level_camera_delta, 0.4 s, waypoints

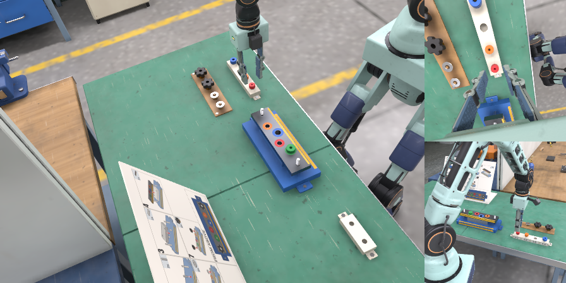R 20 762 856, 0 100 -1, 92 0 38, 38. Camera 841, -11 78 62, 99 13 0

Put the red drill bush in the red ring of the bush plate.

R499532500500500500500
